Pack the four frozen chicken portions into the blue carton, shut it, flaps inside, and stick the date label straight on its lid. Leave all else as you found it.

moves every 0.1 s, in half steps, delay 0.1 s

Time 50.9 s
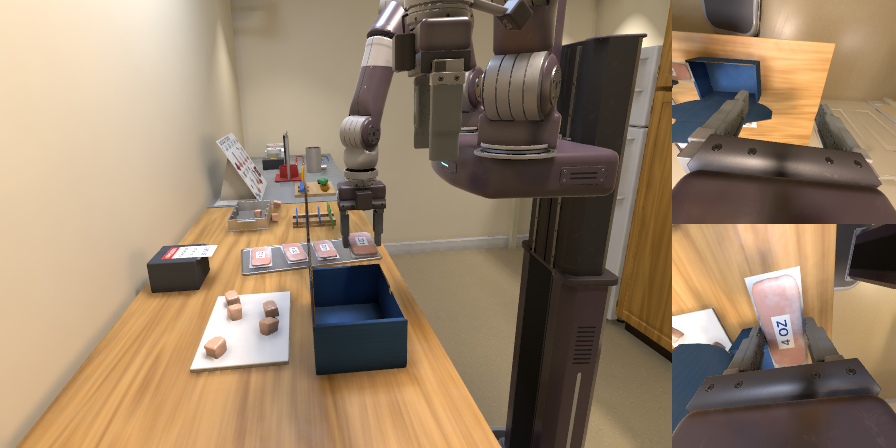C518 R510578458500600501600500509058e536462485 L527518372500600500497500400094e563423417

R480504379
R485506384
R489504404
R493504429
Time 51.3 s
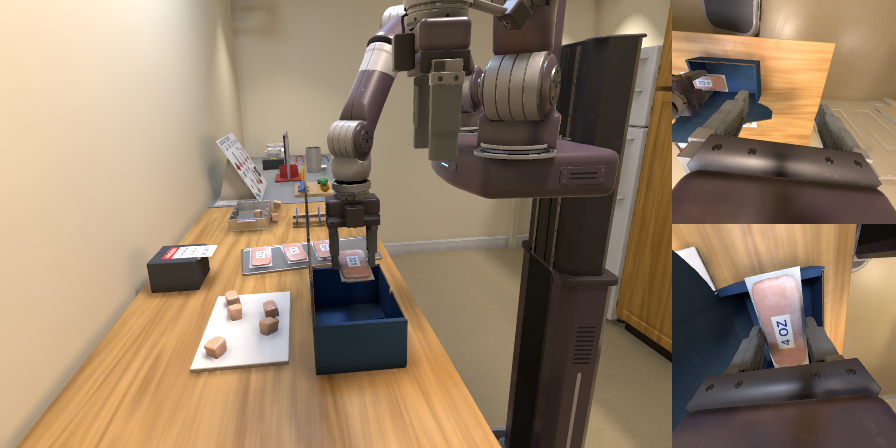C518 R506579432500600501600500509058e536474472 L527518372500600500497500400094e563423418

R498502464
R501500490
R502498500
hold
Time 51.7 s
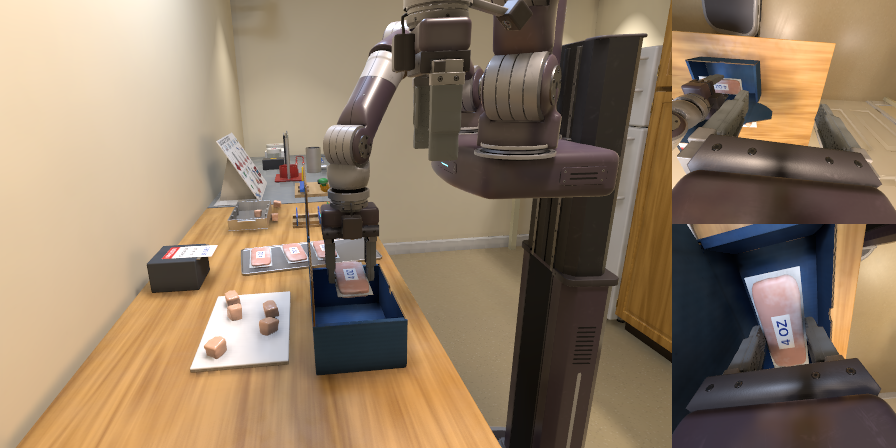C518 R504580422500600500600500509058e536480468 L527518372500600500497500400094e563423418

R502502500
R502524500
R502548500
R502564498
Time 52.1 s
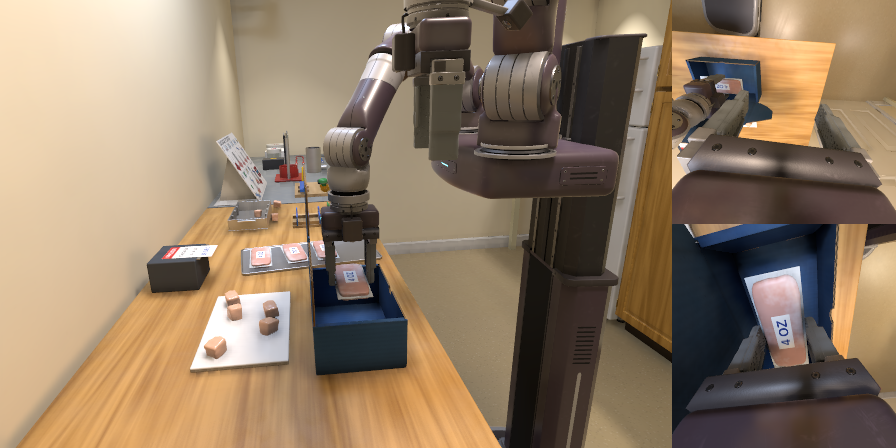C518 R504582422500600500600500509058e535482467 L527518372500600500497500400094e563423418

R502570498
R502564500
R502554500
R502542500
